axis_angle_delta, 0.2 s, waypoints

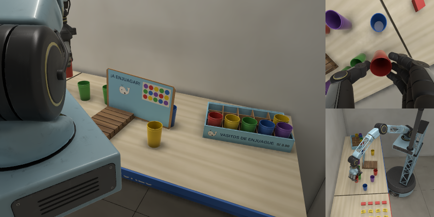R 352 837 179, 0 0 -100, 6 100 0, 51, tips 0 -36 175, 30 31 177, 0 39 178, -30 31 177. Base. Camera 47 -386 584, 53 70 -49, 82 -58 5

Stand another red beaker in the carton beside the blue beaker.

position: 3.6 -4.2 1.6; rotation: -0.85 0.52 -0.09 0.4; gripper: 3.6; thumb: 0.0 0.6 -0.1; index: 0.0 0.0 0.0; middle: 0.0 -0.9 -0.2; ring: 0.0 0.0 0.0
base: 0.0 0.0 0.0
